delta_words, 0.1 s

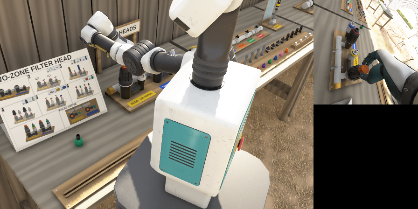R -90 771 1193, 0 100 0, 98 0 19, 26, tips 14 27 124, 24 66 125, 6 69 125, -10 43 56, -22 42 51. Base. Camera 987, 4 65 76, 100 -6 0

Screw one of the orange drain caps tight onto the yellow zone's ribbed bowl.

R right 3 near 2 tipnear 1 ccw 10 close 13t499500500i500501500m500501500r500499500l500500500 B500500500
